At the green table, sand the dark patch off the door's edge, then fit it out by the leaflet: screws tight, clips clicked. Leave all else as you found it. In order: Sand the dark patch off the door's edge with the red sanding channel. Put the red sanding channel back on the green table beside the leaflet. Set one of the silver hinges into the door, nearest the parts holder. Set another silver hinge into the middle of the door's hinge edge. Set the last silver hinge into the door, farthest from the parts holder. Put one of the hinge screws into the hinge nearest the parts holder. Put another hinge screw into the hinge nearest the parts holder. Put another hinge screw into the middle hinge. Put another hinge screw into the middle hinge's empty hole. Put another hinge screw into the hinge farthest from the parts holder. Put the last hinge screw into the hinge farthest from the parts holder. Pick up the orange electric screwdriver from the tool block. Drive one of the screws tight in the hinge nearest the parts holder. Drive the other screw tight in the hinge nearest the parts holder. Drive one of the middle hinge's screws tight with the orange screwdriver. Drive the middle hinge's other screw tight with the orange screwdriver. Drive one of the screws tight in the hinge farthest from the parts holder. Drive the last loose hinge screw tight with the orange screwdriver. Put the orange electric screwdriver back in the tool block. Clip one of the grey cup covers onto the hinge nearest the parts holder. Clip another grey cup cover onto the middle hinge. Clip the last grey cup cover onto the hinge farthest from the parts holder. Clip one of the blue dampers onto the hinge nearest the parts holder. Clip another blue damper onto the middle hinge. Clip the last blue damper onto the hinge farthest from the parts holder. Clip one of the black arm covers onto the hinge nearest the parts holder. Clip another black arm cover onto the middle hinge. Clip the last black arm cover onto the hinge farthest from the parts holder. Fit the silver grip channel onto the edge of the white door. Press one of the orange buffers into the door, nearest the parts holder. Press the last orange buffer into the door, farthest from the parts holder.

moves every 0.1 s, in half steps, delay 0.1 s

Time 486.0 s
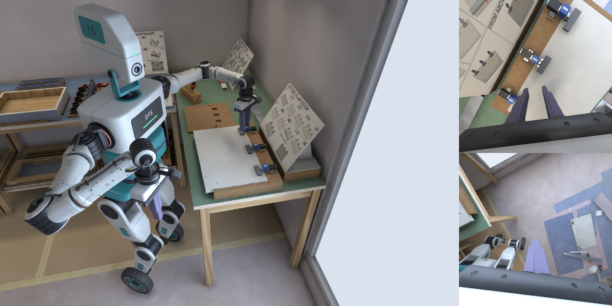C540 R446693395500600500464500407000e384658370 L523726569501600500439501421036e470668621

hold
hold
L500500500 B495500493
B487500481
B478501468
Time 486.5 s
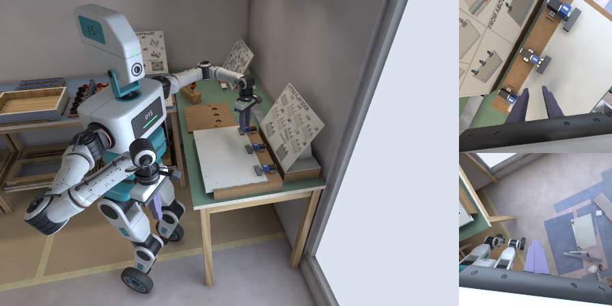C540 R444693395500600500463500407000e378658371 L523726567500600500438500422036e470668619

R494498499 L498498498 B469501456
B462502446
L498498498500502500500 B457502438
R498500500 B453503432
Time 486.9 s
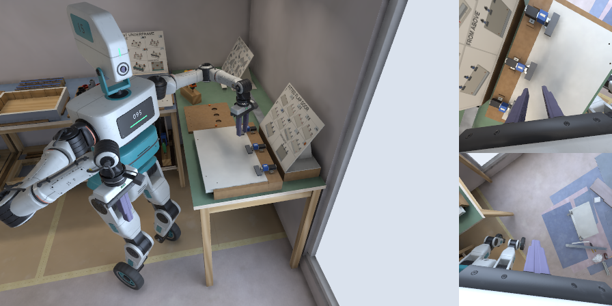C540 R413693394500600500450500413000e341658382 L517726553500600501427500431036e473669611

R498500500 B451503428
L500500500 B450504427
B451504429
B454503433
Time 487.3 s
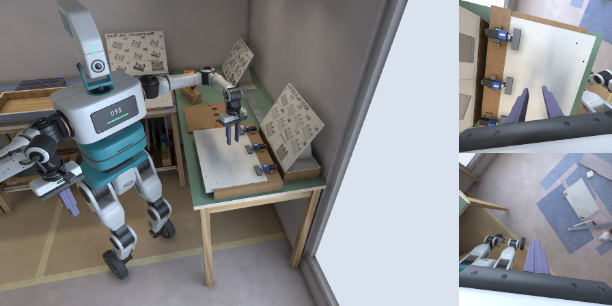C540 R367693401500600500432500427000e294658406 L504726533500600501413500450036e474669600

B459502439
L502500500 B465502448
B471501458
R504500500 L502502502 B479501470
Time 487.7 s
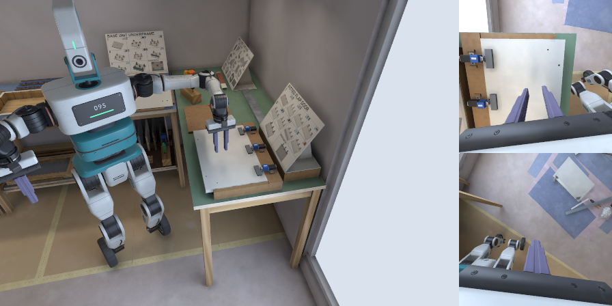C540 R332692415500600500420500440000e263658430 L491726520500600501406501466036e473669591

B489500483
R506502497 L502502502 B497500496
R506502497 B499500507
B498500517
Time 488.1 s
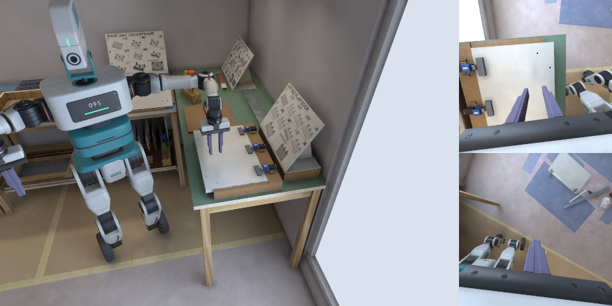C540 R325693419500600500418500443000e260658434 L487726518500600500405501470036e472668591

L500500502498498500500 B495500525
L500500502 B493500533
L500500502 B491499542
R502500500 B490499550
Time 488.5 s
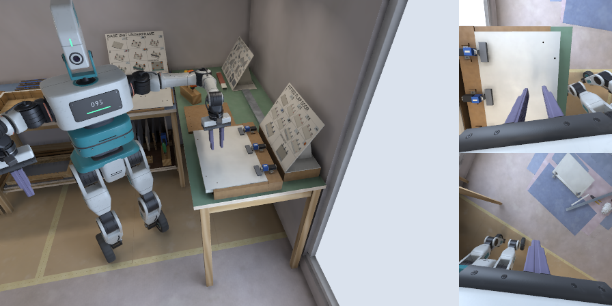C540 R335693420500600500423500437000e270658428 L488726533500600500408500461036e465668607

B489500556
L500500502 B488500562
B487499567
R500500502 B486499572
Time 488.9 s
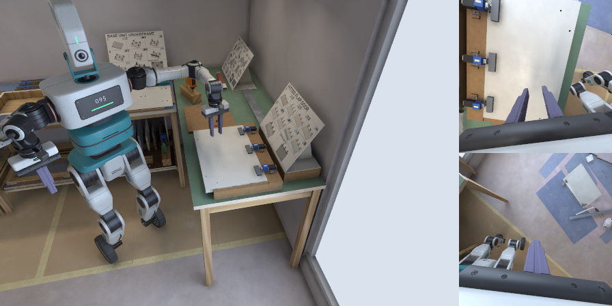C540 R355693425500600500436500423000e290658421 L485726564500600500416500445036e447668634

R500500500 B486499575
B485499577
B485499579
B485499579
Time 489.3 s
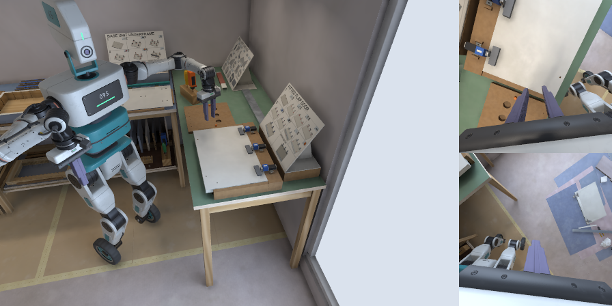C540 R378693436500600500455500411000e317658417 L472726602500600500432500427036e419668662

B485499578
L500500500 B485499576
B486499573
B487499569
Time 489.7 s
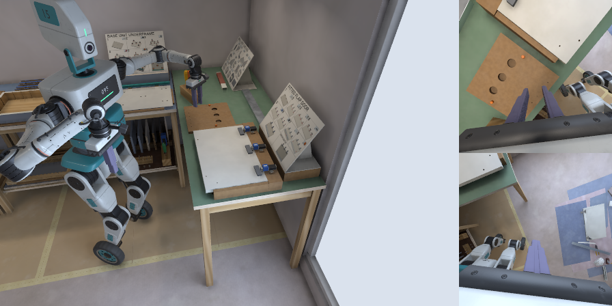C540 R399693453500600500478500402000e344658420 L450726636501600500451500413036e385668682

B488499564
B489499558
B490499551
B491500544
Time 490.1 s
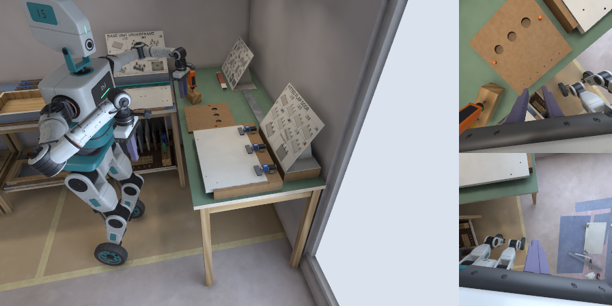C540 R412693470500600500497500400000e363658426 L427726660501600500469500405036e356668691

L502500498 B493500536
B495500528
R500500498 B496500519
B498500510
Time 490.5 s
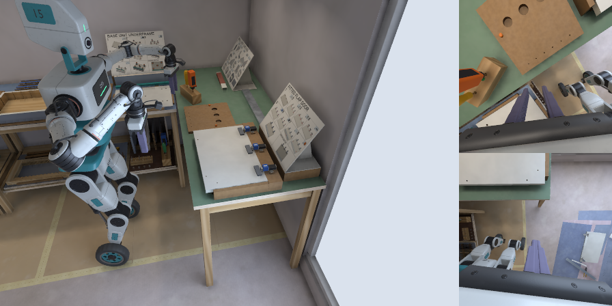C540 R418693480500600500508500400000e372658431 L413726670501600500479500402036e341668694

R498500498 L502500498 B502500501
B511500494
B521500489
B532499485
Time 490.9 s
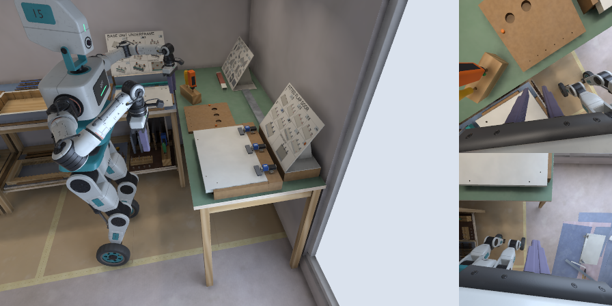C540 R420692480501600500508500400000e375658430 L416726670501600500479500402036e347668694

B542499481
B550499476
B556499473
L502500500 B561499471
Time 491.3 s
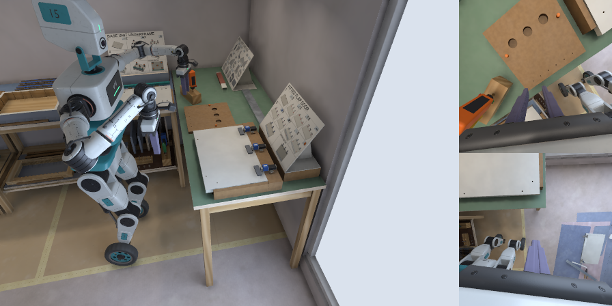C540 R434692474500600500501500400000e387658427 L443726664501600500472500404036e379668692

R500500498 B563498469
B564498469
B563498470
B560498471
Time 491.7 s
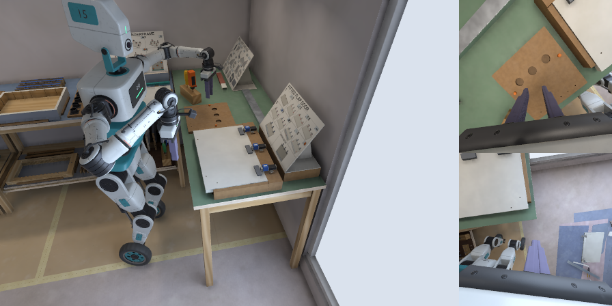C540 R454692464500600500492500400000e403658422 L481726653500600500463500407036e420668687

B554498473
B547499477
B539500481
R500500502 L496500502 B530500486
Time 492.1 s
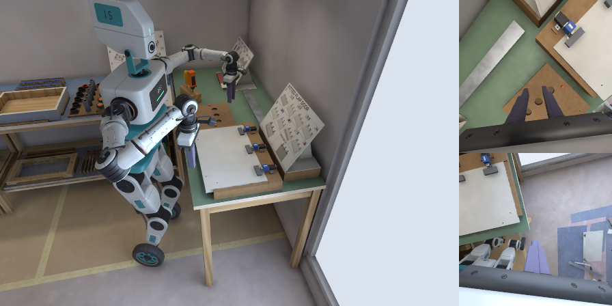C540 R470693455500600500484500401000e414658417 L512726640500600500456500410036e451668680

R500500502 B520500491
L498498500 B509500496
R496498500
hold
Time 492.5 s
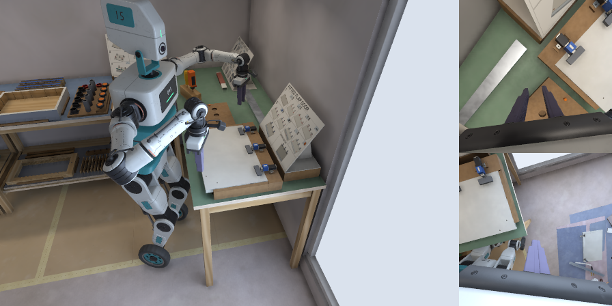C540 R476693452500600500481500402000e418658416 L521726636500600500454500411036e459668678

hold
hold
L507504513500508500540
L515508531500516500540
